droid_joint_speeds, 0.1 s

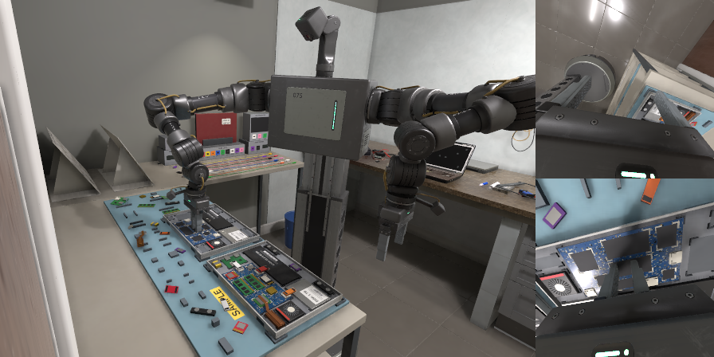R joints 80 46 -115 116 -63 -20 2, 398 -308 37, 1 0 -100, -42 -91 0, 22. L joints 106 51 -125 129 -66 -6 -122, 394 340 159, 1 0 -100, 97 -26 1, 110. Torso joints 822. Base. Camera 1182 364 570, -85 -42 -32, -46 89 5

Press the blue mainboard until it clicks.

[0.16, 0.04, 0.04, 0.25, -0.18, 0.03, 0.22, 0.80, 0.02, 0.05, -0.01, 0.07, -0.01, -0.04, 0.01, 0.00, 0.001, 0.000, 0.000, 0.00]
